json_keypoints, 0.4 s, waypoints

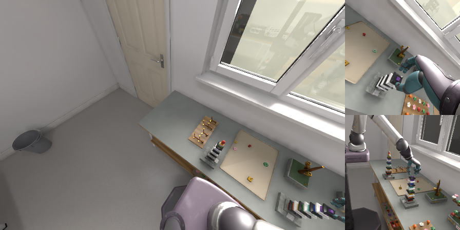R 410 -392 282, -1 1 -100, 100 -2 -1, 37, tips 15 21 125, 23 73 126, 7 73 125, -10 40 66, -21 39 60. Base. Camera 0 196 932, 48 37 -80, 61 -79 0
{"arm": {"points": [411.6, -392.5, 401.9, 381.6, -391.3, 282.3, 438.7, -392.4, 281.6], "thumb": [15.3, 20.8, 124.5], "index": [23.4, 72.7, 125.6], "middle": [6.5, 73.1, 125.1], "ring": [-9.8, 39.8, 66.3], "little": [-21.4, 38.7, 59.6]}, "base": [0.0, 0.0, 0.000]}

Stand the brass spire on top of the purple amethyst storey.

{"arm": {"points": [418.9, -312.2, 354.2, 392.2, -309.5, 234.6, 442.6, -313.2, 233.9], "thumb": [15.3, 22.7, 124.1], "index": [23.4, 71.5, 125.1], "middle": [6.5, 71.7, 125.6], "ring": [-9.8, 40.5, 66.2], "little": [-21.4, 39.3, 60.0]}, "base": [0.0, 0.1, 0.000]}
